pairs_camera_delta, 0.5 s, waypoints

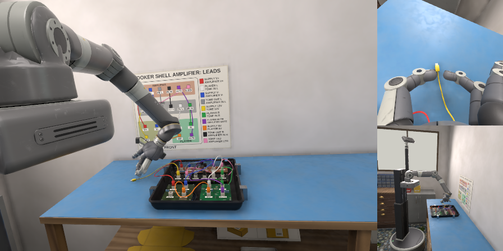R -250 225 1008, -60 79 11, -20 -28 94, 13, tips 0 -19 158, 30 123 159, 0 17 160, -30 125 157. Base. Camera 437, -8 -98 -19

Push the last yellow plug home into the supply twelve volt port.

position x=+0 y=+6 z=+1 rotation rx=+0.2 ry=+0.2 rz=-0.1 grip=+1 thumb thumb_x=+0 thumb_y=+0 thumb_z=+0 index index_x=+0 index_y=+3 index_z=-3 middle middle_x=+0 middle_y=+1 middle_z=+0 ring ring_x=+0 ring_y=+0 ring_z=+1 | base forward=+0 left=+0 turn_left=+0.1
